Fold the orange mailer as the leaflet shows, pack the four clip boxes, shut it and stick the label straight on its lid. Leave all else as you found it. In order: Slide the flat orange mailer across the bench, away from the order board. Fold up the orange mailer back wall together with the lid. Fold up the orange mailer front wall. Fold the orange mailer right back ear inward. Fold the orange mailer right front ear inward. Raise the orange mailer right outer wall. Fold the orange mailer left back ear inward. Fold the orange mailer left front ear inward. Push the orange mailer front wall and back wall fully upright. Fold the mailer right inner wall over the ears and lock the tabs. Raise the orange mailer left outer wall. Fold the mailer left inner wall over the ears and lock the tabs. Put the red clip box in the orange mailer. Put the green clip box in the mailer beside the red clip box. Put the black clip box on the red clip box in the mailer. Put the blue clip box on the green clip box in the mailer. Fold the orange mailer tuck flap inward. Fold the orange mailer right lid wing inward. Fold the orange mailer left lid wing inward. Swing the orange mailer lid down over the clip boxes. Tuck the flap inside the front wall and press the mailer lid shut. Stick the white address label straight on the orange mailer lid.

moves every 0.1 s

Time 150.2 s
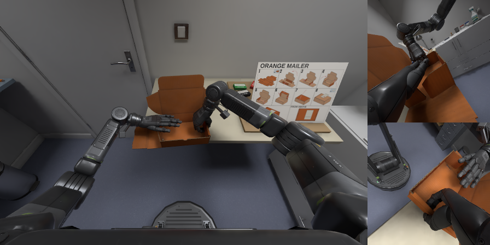C549 R528633353536593510410537476006t517538622i523561624m506559623r490543557l479542552e585585304 L474637348548588494412547488030t556396574i527356597m504346602r483358601l460377585e410614278

R500502498t502529486i498486495m499486493r500500499l500500499
hold
Rt502525489i498489496m500489494
R500503499t501518493i499492498m500492496
Rt500513496i500495499m500494498
R501504498t500510497i500497499m500496498
Rt499508498i500498500m501497499
R501504499t499506498i500499500m501498499
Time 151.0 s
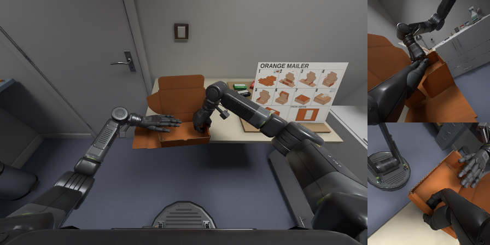C549 R528634353536593510410537476008t516537623i523561624m506558622r490543556l478542551e586585304 L474637348548588494413547488030t556396574i527356597m504346602r483358601l460377585e410614278

Rt499505499m500499500
Rt499505499i500499500
Ri501500500
Rm500499500
Rt500504499
R501500498i499499500
Rt500503499m500499500
R501497499
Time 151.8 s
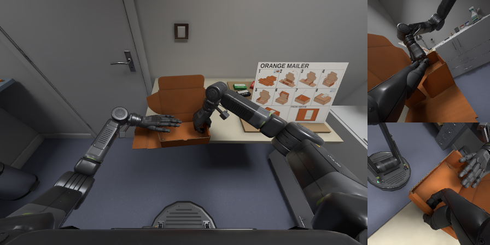C549 R528634353536593509410537476009t515536623i523562625m506559623r490543556l478542551e585585304 L474637348548588494413547488030t556396574i527356597m504346602r483358601l460377585e410614277

R501492499499500503500i500499500m501500500
R501487499499500506500i500498500m500499500l500500501
R501486499498500510500
R502488500497500513500r500500501
R503492500496500515500m500501501
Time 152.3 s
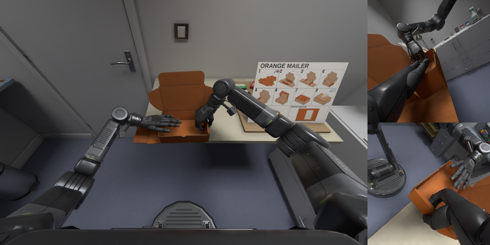C549 R528629353524597506406525475010t516535624i523561625m506558623r490543556l478542551e588585303 L474637347548588494413547488030t556396574i527356597m504346602r483358601l460377585e410614277

R503496500495500516500t499503499i500500499r500499501l501499501 Lt499500500
R503498500495500517500t499503499m500502501r500499502l501499502
R503499500496500516500i500501500r500498503l501499502
R501499500498500509500i500498500l500499502
R500499499t500506499i500496500m500498500r500500501l500500501
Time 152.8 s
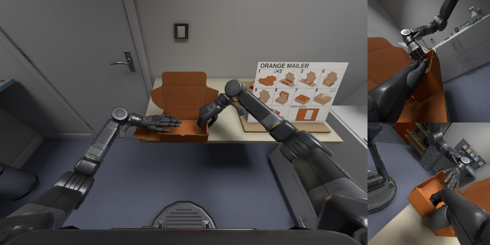C549 R528629353498600499404498474011t515535624i523562625m506560624r490541560l478540554e591589299 L474637348548588494412547488030t555396574i527356597m504346602r483358601l460377585e409614277

Rt501506499i500496499m500498499r500501498l500501499
R500499499500500500500t501505499i500498499
R500499499t500502499
Rt500505499i499495499m500499500
R500499497t501510497i498491498m500497499
